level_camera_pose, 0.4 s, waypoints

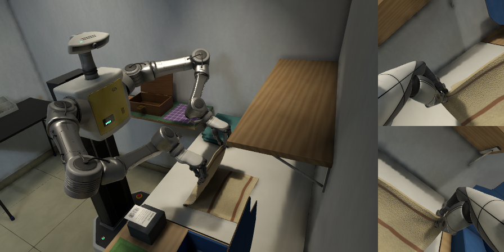R -16 717 761, 17 98 -8, 88 -19 -45, 0, tips 17 42 134, 26 54 136, 3 51 135, -11 50 131. L 104 718 982, 17 98 -9, -87 19 45, 0, tips 17 -41 135, 25 -56 136, 7 -56 136, -11 -51 131. Base. Camera 904, -5 52 85, 100 10 0
R496679440517598492588481455000t500500500i500500500m500500500r500500500 L526679495517598491413519545000t500500500i500500500m500500500r500500500 B500500500

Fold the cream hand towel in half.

R500677439508600496589491455000t505539479i492476488m502490495r500502501 L531677494508600496412509546000t506455476i493525487m498514492
